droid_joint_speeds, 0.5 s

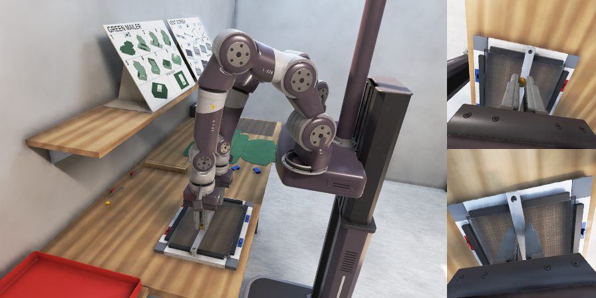R joints -49 47 28 83 0 22 -41, 332 123 45, 0 0 -100, -100 0 0, 17. L joints 27 27 30 115 0 8 -116, 323 324 97, -1 -1 -100, 100 2 -1, 14. Torso joints 825. Base. Camera 109 981 681, 21 -87 -44, -97 -26 4

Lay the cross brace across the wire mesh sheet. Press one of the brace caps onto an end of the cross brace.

[0.00, 0.06, 0.00, -0.04, 0.00, -0.02, 0.00, 1.00, 0.00, 0.00, 0.00, 0.00, 0.00, 0.00, 0.00, 1.00, 0.000, 0.000, 0.000, 0.000]
